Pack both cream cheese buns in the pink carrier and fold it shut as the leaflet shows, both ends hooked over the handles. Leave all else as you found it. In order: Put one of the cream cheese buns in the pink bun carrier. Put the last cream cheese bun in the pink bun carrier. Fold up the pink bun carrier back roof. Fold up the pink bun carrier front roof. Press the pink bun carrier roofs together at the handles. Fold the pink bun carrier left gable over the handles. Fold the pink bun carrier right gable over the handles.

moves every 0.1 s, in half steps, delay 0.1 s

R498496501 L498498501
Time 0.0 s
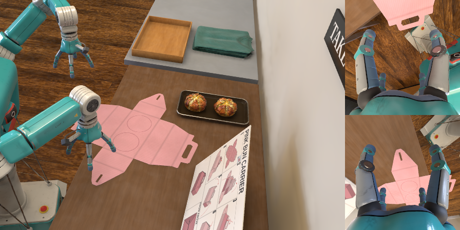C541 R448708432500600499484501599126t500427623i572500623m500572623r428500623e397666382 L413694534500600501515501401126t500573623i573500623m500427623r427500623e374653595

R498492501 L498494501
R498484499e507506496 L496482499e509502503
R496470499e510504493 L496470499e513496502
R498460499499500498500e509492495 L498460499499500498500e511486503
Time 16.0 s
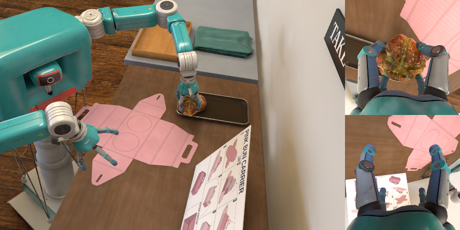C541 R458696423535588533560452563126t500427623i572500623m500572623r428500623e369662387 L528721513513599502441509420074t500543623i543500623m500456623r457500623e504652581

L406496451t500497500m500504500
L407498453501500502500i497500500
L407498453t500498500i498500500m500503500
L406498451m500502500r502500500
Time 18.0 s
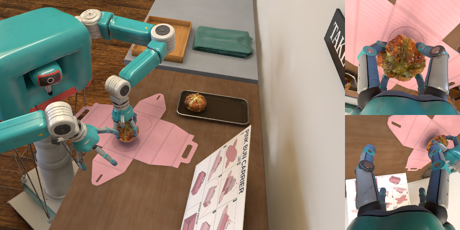C541 R458696423536587533560452563126t500427623i572500623m500572623r428500623e369662387 L471732483512599502441508420073t500543623i543500624m500456623r457500624e502659541

hold
Lr501500499
hold
L499496502m500502500
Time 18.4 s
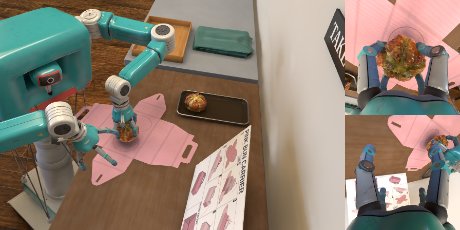C541 R458696423536587533560452563126t500427623i572500623m500572623r428500623e369662387 L471732483512599502441508420073t500543623i543500624m500456623r456500623e502659541

hold
L499500502
L500514500
L499528498
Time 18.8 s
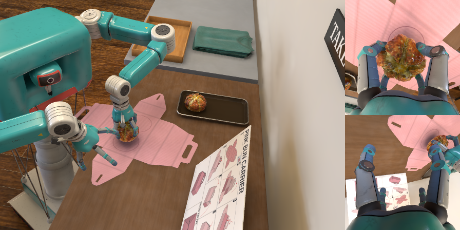C541 R458696423536587533560452563126t500427623i572500623m500572623r428500623e369662387 L471732483512599502441508420074t500543623i543500624m500456624r456500623e502659541

L499532498
L498528499
L498522501
L498518501
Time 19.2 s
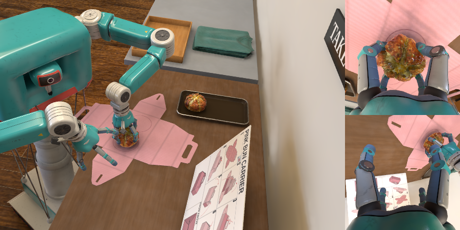C541 R458696423536587533560452563126t500427623i572500623m500572623r428500623e369662387 L471740482512599502441508420074t500543623i543500624m500456624r456500623e501665540

hold
L499502502
hold
hold
Lt500499500m500501500
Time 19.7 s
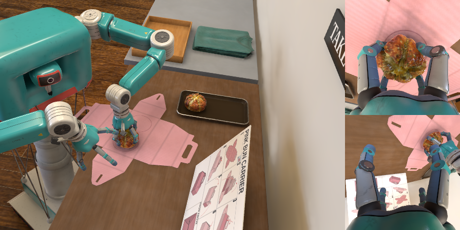C541 R458696423536587533560452563126t500427623i572500623m500572623r428500623e369662387 L471741482512599501441508420074t500543623i543500624m500456624r456500623e501665540

Lt500505501i505500501m500496501r495500501
Lt500514501i516500501m500484501r484500502
Lt500524500i523500500m500478500r477500500
Lt500518499i520500499m500481499r481500499
L498498501t500512498i512500498m500489498
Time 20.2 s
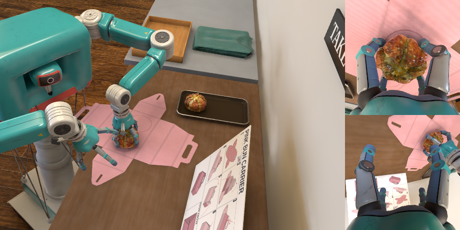C541 R458696423536587533560452563126t500427623i572500623m500572623r428500623e369662387 L471741482512599502441508420109t500561625i561500625m500439625r439500625e501665540

Lt500506499r495500499
hold
Lt500501500
Lt500499500
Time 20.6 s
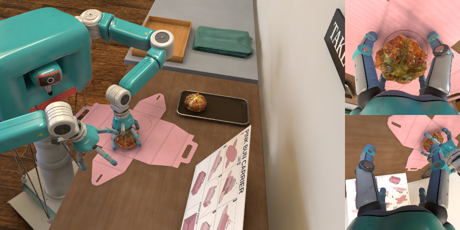C541 R458696423536587533560452563126t500427623i572500623m500572623r428500623e369662387 L471742482512599502441508420125t500570623i569500623m500432623r432500623e501666540

L498492501
L498474501
L500452500
L501432502
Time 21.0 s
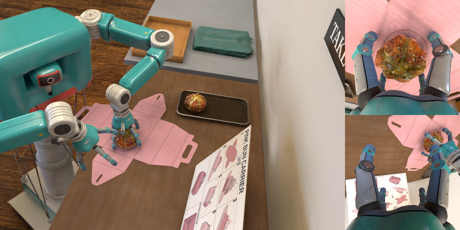C541 R458696423536587533560452563126t500427623i572500623m500572623r428500623e369662387 L471738482512599501441508420124t500569623i569500623m500431623r431500623e502663540

L502422506
L516430520
L538448535501500502500
L558472554
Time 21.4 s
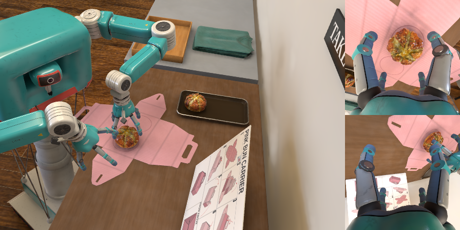C541 R458696423536587533560452563126t500427623i572500623m500572623r428500623e369662387 L474724485512599502441508420124t500569623i569500623m500431623r431500623e503654548

L571488564499500504500
L575496569e510490597
L577498569499500502500e502490591
L577498569499500502500e496490591
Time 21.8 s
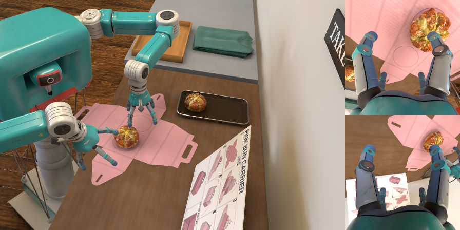C541 R458696423536587533560452563126t500427623i572500623m500572623r428500623e369661387 L489721498509600501441506420124t500569623i569500623m500431623r431500623e506652568

L577498569501500504500e492494586
L576494567501500504500e489492574
L574496567499500502500
L575498569499500502500
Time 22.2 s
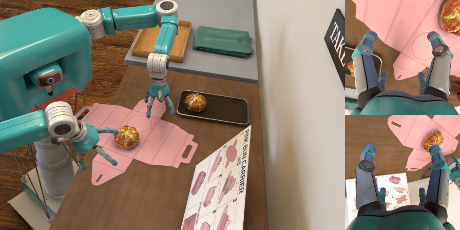C541 R458696423536587533560452563126t500427623i572500623m500572623r428500623e369662387 L506721513506600501441504420124t500569623i569500623m500431623r431500623e503650585

L577496569499500504500
L576496567
L576496567501500502500
L575496569501500502500
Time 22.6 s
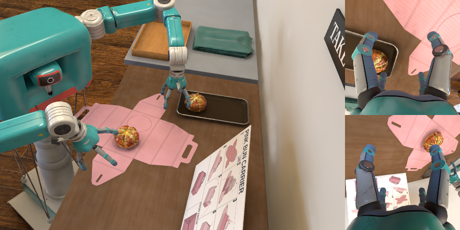C541 R458696423536587533560452563126t500427623i572500623m500572623r428500623e369662387 L523721528503600500441502420124t500569623i569500623m500431623r431500623e500650596

L575496569499500502500
L574496567499500502500
L568496561499500502500
L543498539501500502500
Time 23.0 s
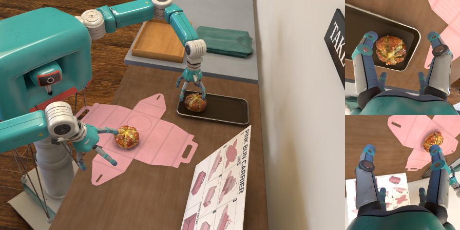C541 R458696423536587533560452563126t500427623i572500623m500572623r428500623e369662387 L538721541501600500441500419124t500569623i569500623m500431623r431500623e498650600

L517498516
hold
hold
hold
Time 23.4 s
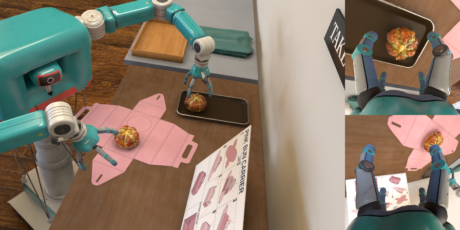C541 R458696423536587533560452563126t500427623i572500623m500572623r428500623e369662387 L544721546500600500441500419124t500569623i569500623m500431623r431500623e498651600

hold
hold
L498496499
hold
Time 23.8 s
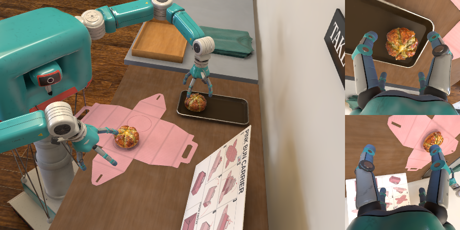C541 R458696423536587533560452563126t500427623i572500623m500572623r428500623e369662387 L544721546500600500441500419124t500569623i569500623m500431623r431500623e498651600

hold
L498498501
hold
L498502501
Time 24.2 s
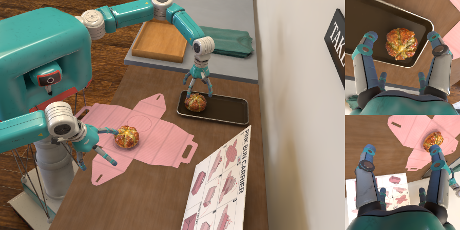C541 R458696423536587533560452563126t500427623i572500623m500572623r428500623e369662387 L543721545500600500441500419124t500569623i569500623m500431623r431500623e498651600

L502524499e504504493
L504550499e509516487
L504558499e507522489
L502558501e507524489
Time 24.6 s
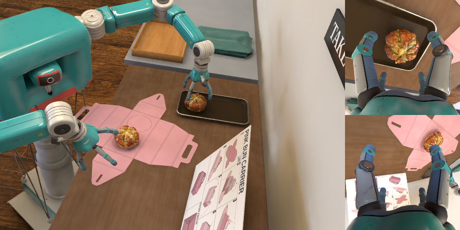C541 R458696423536587533560452563126t500427623i572500623m500572623r428500623e369662387 L544729545500600500441500419124t500569623i569500623m500431623r431500623e500654598

L501556502
L498552501
L498530501
hold
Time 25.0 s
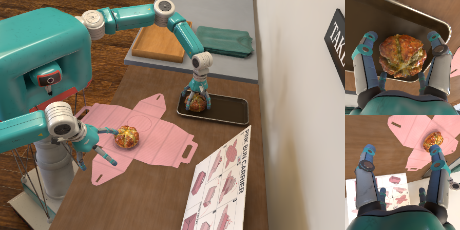C541 R458696423536587533560452563126t500427623i572500623m500572623r428500623e369662387 L544741545500600500441500419124t500569623i569500623m500431623r431500623e501659596

L498498501
hold
Lt500496500i496500500m500505500r504500500
Lt500488500i488500500m500512500r512500500
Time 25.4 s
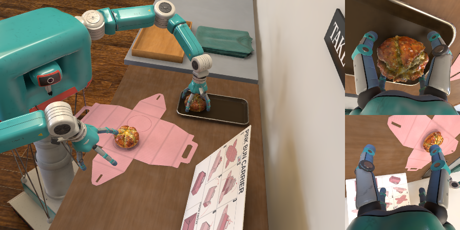C541 R458696423536587533560452563126t500427623i572500623m500572623r428500623e369662387 L544741545500600500441500419124t500569623i569500623m500431623r431500623e501659596

Li488500500m500512500
Lt500491500i488500500m500512500r511500500
Lt500495500i488500500m500512500r511500500
Lt500496500i488500500m500512500r511500500
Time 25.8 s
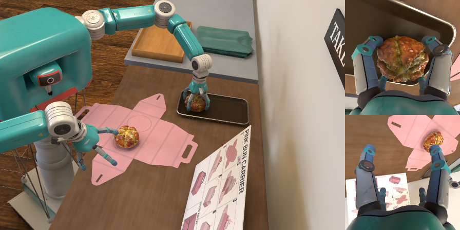C541 R458696423536587533560452563126t500427623i572500623m500572623r428500623e369662387 L544741545500600500441500419097t500556623i555500623m500446623r445500623e501659596

Lt500495500i489500500m500505500r511500500
Lt500493500i495500500m500505500r504500500
Lt500491500i495500500m500505500r505500500
Lt500491500r505500500
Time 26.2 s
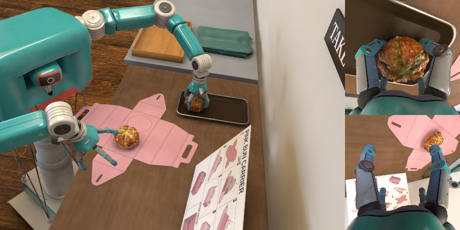C541 R458696423536587533560452563126t500427623i572500623m500572623r428500623e369662387 L544741545500600500441500419086t500552623i547500623m500452623r452500623e501659596

Lt500501500r504500500
Lt500501500i494500500m500505500r505500500
L501494502t500500499i493500500m500506500r506500500
L501476502
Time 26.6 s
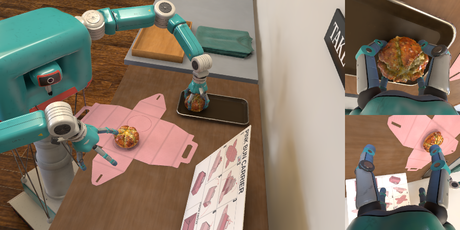C541 R458696423536587533560452563126t500427623i572500623m500572623r428500623e369662387 L544741545500600500441500419081t500549624i546500623m500455623r454500624e501659596

L498454501t500498500
L498432501t500497500r505500499
L496420499i495500499m500504499
L483428493500504500500
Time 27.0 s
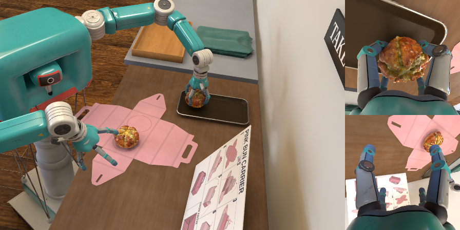C541 R458696423536588533560452563126t500427623i572500623m500572623r428500623e369662387 L544731545500600500441500419078t500548623i543500624m500456623r457500623e499654599

L466444483500510500500m500504499
L443466469500516500500t500497500i495500500m500504500r504500500
L425484458500522500500
L413494453501524502500m500504500
